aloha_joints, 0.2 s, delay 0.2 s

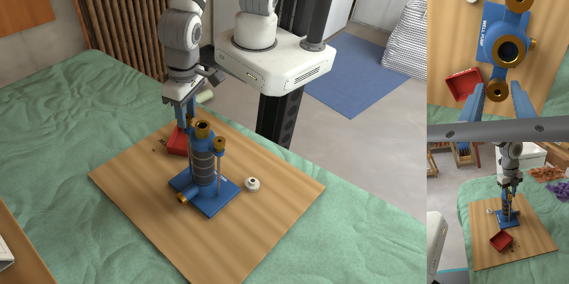R joints -28 28 108 0 44 -87, 509 234 1036, 0 0 -100, 91 42 0, 35. Torso joints 591. Camera 814 734 1538, -43 -56 -71, -79 61 0
[-0.482, 0.483, 1.883, -0.001, 0.772, -1.523, 0.32, 0.591]

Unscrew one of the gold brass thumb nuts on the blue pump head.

[-0.482, 0.483, 1.885, 0.002, 0.772, -0.689, 0.32, 0.591]
